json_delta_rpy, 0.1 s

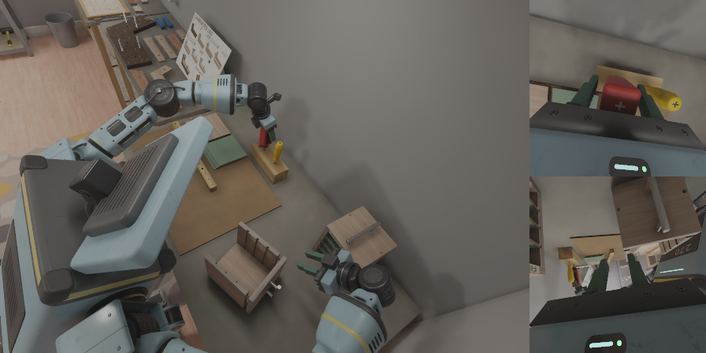R 538 -298 200, -26 73 -64, -94 -33 0, 34. L 738 210 174, 34 -1 -94, -2 -100 1, 66. Base. Camera 224 -425 944, 39 46 -79, 84 -53 11

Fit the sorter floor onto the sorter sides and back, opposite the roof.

{}
